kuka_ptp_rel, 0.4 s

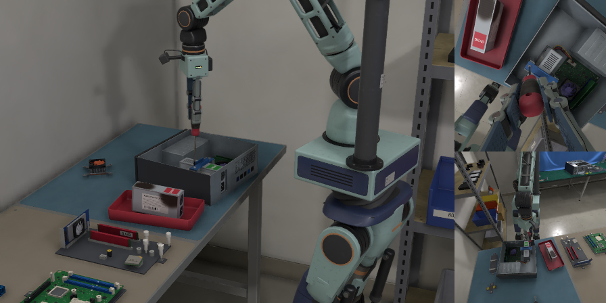R joints -46 26 -41 107 21 54 120, 476 108 262, 1 0 -100, 83 -55 0, 29. Torso joints 435. Base. Camera -775 1574 945, 56 -73 -38, -79 -61 0

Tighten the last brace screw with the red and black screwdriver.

PTP_REL {A1 7.31, A2 -1.92, A3 9.66, A4 -0.40, A5 -5.51, A6 -0.94, A7 -43.82}
GRIP(19.5)
